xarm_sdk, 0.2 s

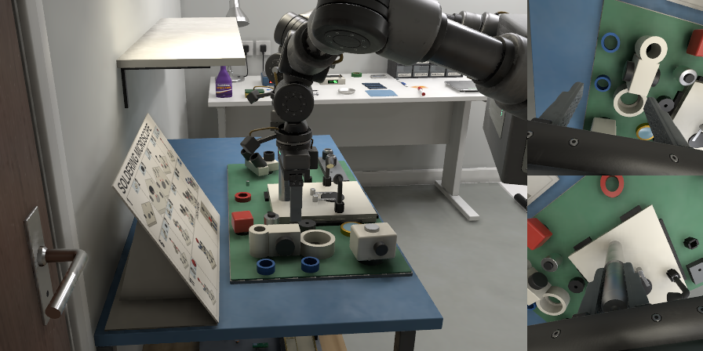R 582 -25 929, 0 0 -100, 3 -100 0, 24. L 506 234 922, 0 0 -100, 34 -94 0, 81. Camera 304 1162 1360, 25 -89 -37, -96 -27 -1
right.set_servo_cartesian([582.3, -25.3, 929.3, 180.0, 0.0, 1.5])
right.set_gripper_position(182)
left.set_servo_cartesian([505.5, 234.2, 921.9, 179.8, 0.3, 19.8])
left.set_gripper_position(629)

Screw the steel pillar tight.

right.set_servo_cartesian([582.2, -25.3, 928.2, 179.9, -0.2, 0.3])
right.set_gripper_position(105)
left.set_servo_cartesian([505.3, 234.2, 922.0, 179.8, 0.2, 19.8])
